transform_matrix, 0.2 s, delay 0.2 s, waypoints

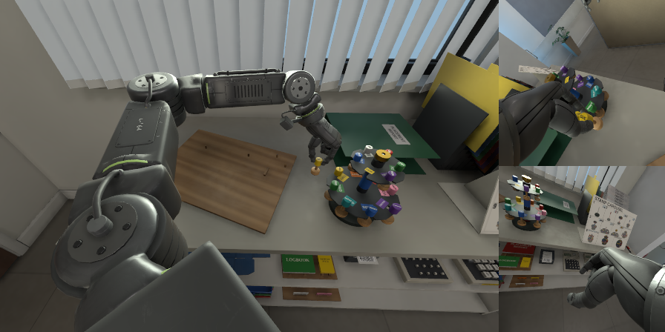R 423 -300 203, -7 26 -96, 97 25 0, 26, tips 13 13 104, 13 66 106, 5 37 62, -8 34 56, -18 33 50. L 505 240 181, 0 1 -100, -42 91 0, 6, tips 13 -24 105, 13 -49 106, 6 -37 56, -8 -35 50, -18 -33 46. Base. Head 49 45. Camera 106 62 554, 46 54 -70, 76 -65 0
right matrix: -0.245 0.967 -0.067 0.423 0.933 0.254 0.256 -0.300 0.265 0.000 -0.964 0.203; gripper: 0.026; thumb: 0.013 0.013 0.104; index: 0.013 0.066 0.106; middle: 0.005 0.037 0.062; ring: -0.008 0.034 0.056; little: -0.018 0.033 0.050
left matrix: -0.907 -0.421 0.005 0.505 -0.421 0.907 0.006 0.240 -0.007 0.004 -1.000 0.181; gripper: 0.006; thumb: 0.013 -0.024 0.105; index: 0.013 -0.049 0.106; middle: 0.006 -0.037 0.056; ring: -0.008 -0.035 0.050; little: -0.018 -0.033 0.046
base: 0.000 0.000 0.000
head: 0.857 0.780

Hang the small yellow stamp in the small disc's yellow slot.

right matrix: -0.245 0.967 -0.067 0.423 0.933 0.254 0.256 -0.300 0.264 0.000 -0.964 0.203; gripper: 0.025; ring: -0.008 0.034 0.055
left matrix: -0.949 -0.316 -0.002 0.508 -0.316 0.949 0.000 0.170 0.002 0.000 -1.000 0.208; gripper: 0.000; thumb: 0.014 -0.033 0.103; index: 0.015 -0.041 0.104; middle: 0.006 -0.037 0.057; little: -0.017 -0.034 0.046
base: 0.000 0.000 0.001
head: 0.855 0.780
